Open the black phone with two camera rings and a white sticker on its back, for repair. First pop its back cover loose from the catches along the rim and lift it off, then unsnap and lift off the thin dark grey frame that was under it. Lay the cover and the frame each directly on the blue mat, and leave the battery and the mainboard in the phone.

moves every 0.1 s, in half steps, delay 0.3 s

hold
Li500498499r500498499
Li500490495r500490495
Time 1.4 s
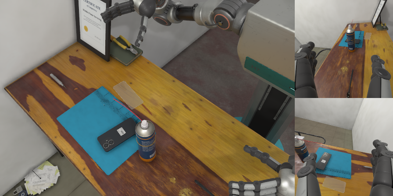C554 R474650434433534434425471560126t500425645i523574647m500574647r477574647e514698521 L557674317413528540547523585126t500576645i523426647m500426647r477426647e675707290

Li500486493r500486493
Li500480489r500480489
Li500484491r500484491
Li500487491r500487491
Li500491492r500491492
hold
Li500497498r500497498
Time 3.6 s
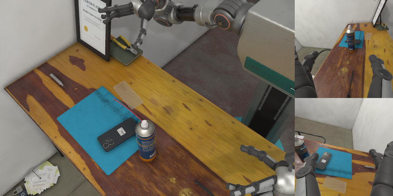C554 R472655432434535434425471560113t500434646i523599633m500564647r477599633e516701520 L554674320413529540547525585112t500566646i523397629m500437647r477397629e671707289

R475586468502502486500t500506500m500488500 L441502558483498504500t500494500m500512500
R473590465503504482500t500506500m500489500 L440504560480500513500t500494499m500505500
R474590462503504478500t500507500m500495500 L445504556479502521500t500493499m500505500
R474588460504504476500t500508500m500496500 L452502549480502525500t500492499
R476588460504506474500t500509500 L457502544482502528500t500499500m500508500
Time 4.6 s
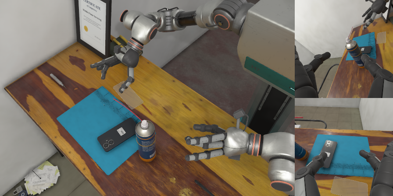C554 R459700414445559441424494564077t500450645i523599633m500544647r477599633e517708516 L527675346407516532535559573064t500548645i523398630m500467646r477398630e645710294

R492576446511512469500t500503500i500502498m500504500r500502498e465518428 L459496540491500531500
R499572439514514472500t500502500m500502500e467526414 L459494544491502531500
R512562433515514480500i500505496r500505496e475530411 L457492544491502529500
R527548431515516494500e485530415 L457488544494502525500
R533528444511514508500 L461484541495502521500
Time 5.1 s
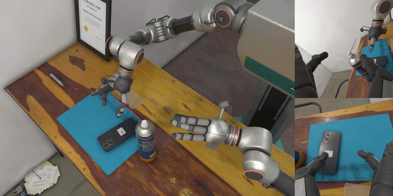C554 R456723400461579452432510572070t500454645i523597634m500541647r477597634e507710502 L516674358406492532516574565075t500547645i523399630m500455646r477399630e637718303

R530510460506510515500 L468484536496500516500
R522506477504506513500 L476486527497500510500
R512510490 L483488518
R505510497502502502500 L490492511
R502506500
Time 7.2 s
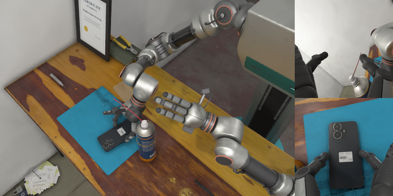C554 R465739384452581467442499582071t500455645i523602630m500543646r477602630e505719481 L504668371410474535501580560075t500547645i523399630m500455646r477399630e622718312

R500502500
hold
hold
hold
R500502500498500498500t500506500m500494500
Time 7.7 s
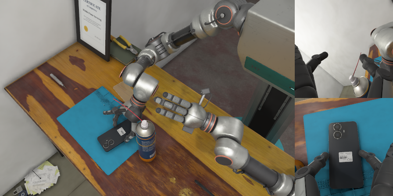C554 R465738384452582467442499582071t500455645i523602630m500543646r477602630e505719481 L504669371410475535501580560075t500547645i523399630m500455646r477399630e622718312

Rt500512500m500488500
R500502500t500512500
Rt500499500m500488500
Rt500500499m500499500
Rt500515497i500499501m500475495r500499501
Rt500531491i500496503m500454483r500496503
Rt500540485i500493506m500442471r500493506
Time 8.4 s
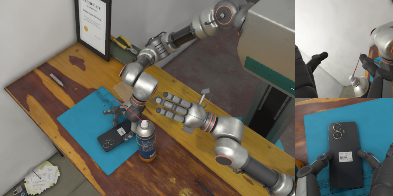C554 R465738384453582467442500582061t500462645i523602630m500540647r477602630e505719481 L504668371410475535501580560075t500547645i523399630m500455646r477399630e622718312

Rt500538486i500493506r500493506
Ri500494505r500494505
Ri500494505r500494505
hold
Ri500496503r500496503
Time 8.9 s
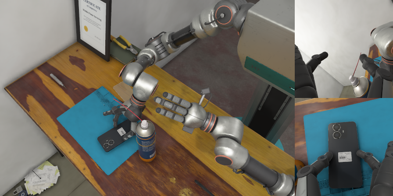C554 R465738384453582467442500582057t500464644i523596635m500538647r477596635e505719481 L504668371410475535501580560075t500547645i523399630m500455646r477399630e622718312

hold
hold
R500490498
R504474503
R513466520494502497500
R526466542489504492500
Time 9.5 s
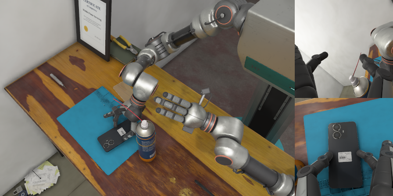C554 R465738384453582467442500582057t500464644i523589640m500538647r477589640e505719481 L504669371410475535501580560075t500547645i523399630m500455646r477399630e622718312

R537466562486504488500e520488570
R543460573482504485500e528484583
R547450576480506483500e531480588
R545440574479508481500e535480578
R541432563477508476500
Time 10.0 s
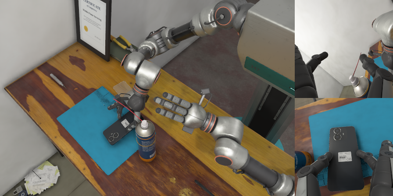C554 R471730393457582462444509583056t500464644i523589640m500538647r477589640e506716491 L504668370410475535501580560075t500547645i523399630m500455646r477399630e622718312

R535426550476508474500
R527420536476510474500
R520416525478508472500
R514410512478508472500e478494483
R510406502478508472500
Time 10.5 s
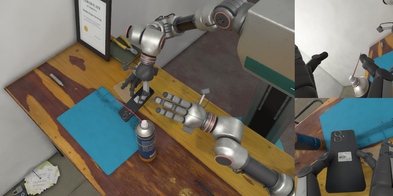C554 R483713410470579447455537581056t500464644i523589640m500538647r477589640e515712509 L504668371410475535501580560075t500547645i523399630m500455646r477399630e622718312

R504402488478506470500
R502400476480506471500
R497400465482506475500
R495404457483504477500
R496410447485502479500e444438459
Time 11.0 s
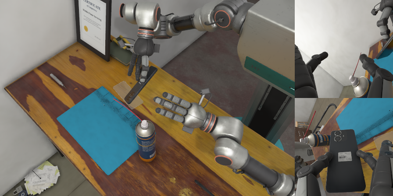C554 R487688413486573433474563574056t500464644i523589640m500538647r477589640e508708505 L504669371410475535501580560075t500547645i523399630m500455646r477399630e622718312

R497416439487502480500e446444443
R500430431489502482500e453458436
R507448428490502486500e464474432 L500498500
R518478438491502491500 L493494507
R525502453495502493500 L485488516
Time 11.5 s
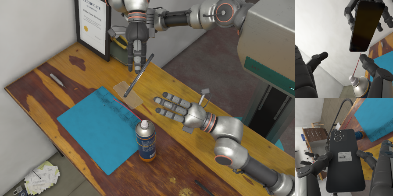C554 R486663400498565424493576565056t500464644i523589640m500538647r477589640e491690495 L504669371410475535501580560075t500547645i523399630m500455646r477399630e622718313

R525512469496500497500 L480484523
R517510482 L478482525
R509508491 L481486519
L488490514
L495494507
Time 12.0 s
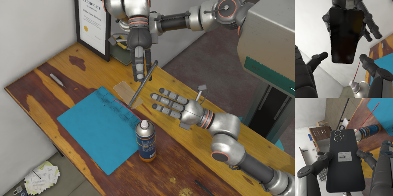C554 R491658384503561421500579561056t500464644i523589640m500538647r477589640e486688481 L500666374410474535501580560075t500547645i523399630m500455646r477399630e616718317

hold
hold
hold
R490490511 L507506493
R481482521 L514512486
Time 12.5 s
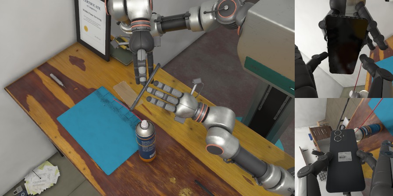C554 R492659383503561420500580561056t500464644i523589640m500538647r477589640e486689481 L498664377410475535501580560075t500547645i523399630m500455646r477399630e614718319

R469480534500500502500 L521516479
R455480542503500507500 L524518475
R438492549504498511500e507492533 L524518475
R425508553506496515500e512498538 L519516479
R419530550509496520500e516502541 L507506493
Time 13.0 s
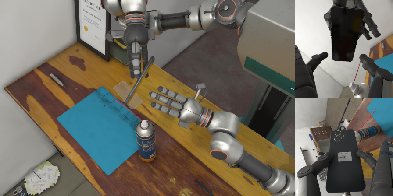C554 R485655390502561421498579561056t500464644i523589640m500538647r477589640e486685486 L502667372410475535501580560075t500547645i523399630m500455646r477399630e620718314

R418544544510496524500 L495496505
R421556538512494528500
R426566531514492530500
R436572521517492531500
R443574514519492531500
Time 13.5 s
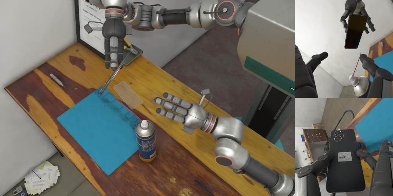C554 R463664403493567426480572567056t500464644i523589640m500538647r477589640e491686496 L504669371410475535501580560075t500547645i523399630m500455646r477399630e622718312

R450576507519490531500e511514510
R458578500519490531500e509518505
R464580495520490529500
R471582490522488528500
R476586482522488528500
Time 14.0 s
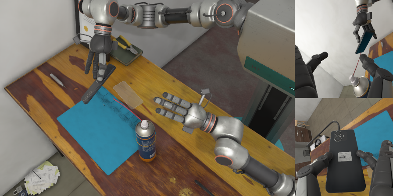C554 R447684407479574437455550574056t500464644i523589640m500538647r477589640e494690501 L504669370410475535501580560075t500547645i523399630m500455646r477399630e622718312

R481592477522488528500
R488596470522488526500e505528481
R495596465523488524500e504534472
R502586462519490521500
R505576464516492517500
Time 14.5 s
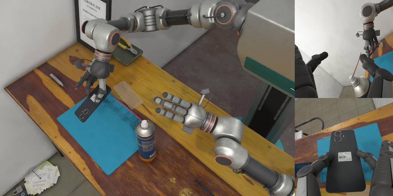C554 R441706403467579448439524575056t500464644i523589640m500538647r477589640e495693500 L504669370410475535501580560075t500547645i523399630m500455646r477399630e622718312

R508560473512494512500
R506544485509496507500
R505534493505498505500
R502532498
R502528500
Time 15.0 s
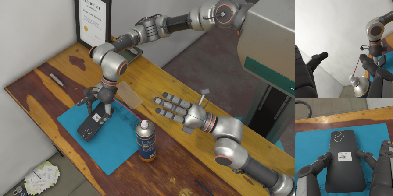C554 R441727395459581458431502572056t500464644i523589640m500538647r477589640e496701494 L504669370410475535501580560075t500547645i523399630m500455646r477399630e622718312

R502524500
R500520500
R500518500
R500514500
R500508500
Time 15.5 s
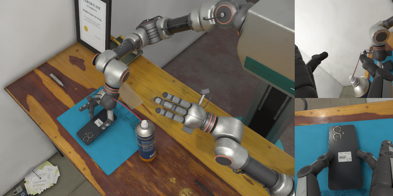C554 R441736394458581459430500572056t500464644i523589640m500538647r477589640e498704493 L504669370410475535501580560075t500547645i523399630m500455646r477399630e622718312

R500504500
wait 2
R500502500t500534488i500501499m500447476r500501499
Rt500518496i500505497m500467491r500505497
R500500500t500499500i500508494m500495499r500508494
Rt500491501i500510493m500505500r500510493
Rt500490501m500506500
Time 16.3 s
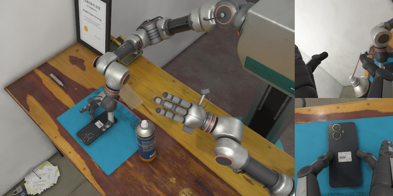C554 R441738394457581459430500572056t500464644i523588640m500538647r477588640e498704493 L504669370410475535501580560075t500547645i523399630m500455646r477399630e622718312

Rt500490500i500504497m500508500r500504497
R500494500t500495500i500505495m500504500r500505495
R500490500t500499500i500506495m500501500r500506495
R500488500i500504496r500504496
R500488500e500502498
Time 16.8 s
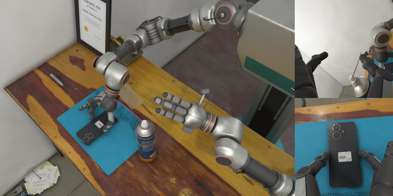C554 R441738394458581459430500572071t500455645i523597634m500543647r477597634e498704493 L504669370410475535501580560075t500547645i523399630m500455646r477399630e622718312

Ri500504497r500504497
hold
hold
R500502500i500502498r500502498
R500506498500498500500
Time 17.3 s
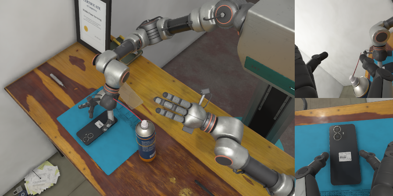C554 R441735394458581459430500572071t500455645i523601631m500544647r477601631e498704493 L504669370410475535501580560075t500547645i523399630m500455646r477399630e622718312

R500510498
R500512498
R500512500
R500510500
R500510500
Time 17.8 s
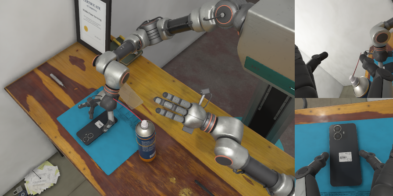C554 R441737394458581459430500571071t500455645i523603629m500544647r477603629e498705493 L504669370410475535501580560075t500547645i523399630m500455646r477399630e622718312

R500512500
R500512500
R500498500
Rm500497500
hold
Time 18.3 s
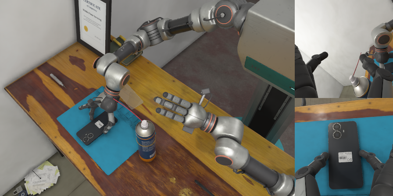C554 R441739394458581459430500571073t500454645i523603629m500545646r477603629e499705493 L504668370410474535501580560075t500547645i523399630m500455646r477399630e622718312

R500500500
Rt500502500
hold
Rt500506500i500499501m500490500r500499501
Ri500497503r500497503
Ri500496504r500496504
Rt500506499m500491499
Rt500506499i500498501m500491499r500498501
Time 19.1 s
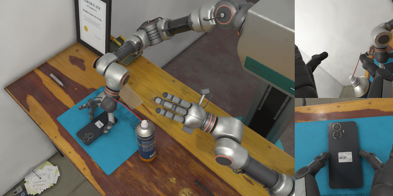C554 R441739394458581459430500571072t500455645i523603629m500544646r477603629e499705493 L504669370410475535501580560075t500547645i523399630m500455646r477399630e622718312

Rt500508499m500490499
Rt500507500i500499500m500489499r500499500
Rt500507500i500497502m500488499r500497502
Rt500506499m500487498
Rt500506499m500486498
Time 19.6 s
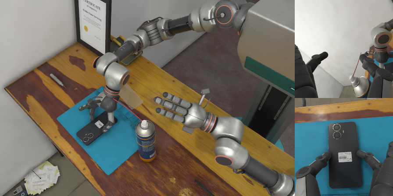C554 R441738394458581459430500571060t500461644i523598632m500538646r477598632e499705493 L504668371410475535501580560075t500547645i523399630m500455646r477399630e622718312

Rt500507499i500497502m500484497r500497502
Rm500483497
Rt500508499i500498502m500482497r500498502
R500500498t500509498i500498502m500480496r500498502
R500486498t500510498m500479496
R500468500498500498500t500511498i500498502m500478495r500498502
R498450512493504493500t500513498i500498501m500477495r500498501
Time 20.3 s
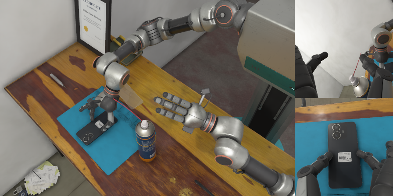C554 R441738394458581459430500571057t500463644i523594636m500538646r477594636e499705493 L504668371410475535501580560075t500547645i523399630m500455646r477399630e622718312

R497436522486506488500t500514497i500498501m500476494r500498501
R497422530482508485500
R503412533480510483500t500516497i500499501m500474493r500499501e500472528
R510404530479512479500t500517497i500499501m500472493r500499501e499476522
R514402526477512476500t500518496m500471492
